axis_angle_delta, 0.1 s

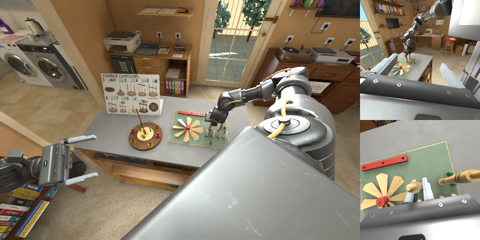R 397 -561 101, 36 -40 -84, -75 -66 0, 15. L 427 54 369, -37 -93 -7, -88 37 -29, 110. Base. Head -39 50. Camera 110 -49 757, 50 -41 -76, -64 -77 0

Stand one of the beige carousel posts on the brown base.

right position: 0.0 0.0 0.3; rotation: 0.12 -0.94 0.32 0.1; gripper: 0.8
base: 0.0 0.0 0.0
